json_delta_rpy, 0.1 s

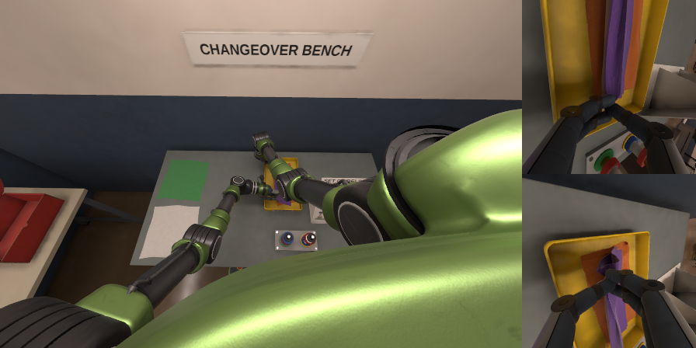R 578 -306 75, -24 -56 -80, -31 -73 61, 0, tips 0 0 140, 12 4 144, -12 6 145. L 379 -223 75, -24 -56 -80, -31 -73 61, 0, tips 0 7 141, 12 0 146, -12 -2 142. Base. Head -22 62. Camera 95 -25 981, 43 -17 -88, -37 -93 0

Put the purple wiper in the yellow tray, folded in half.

{"right": {"position": {"x": 0.1, "y": 1.1, "z": -0.2}}, "left": {"position": {"x": 0.9, "y": 1.0, "z": -0.3}}}
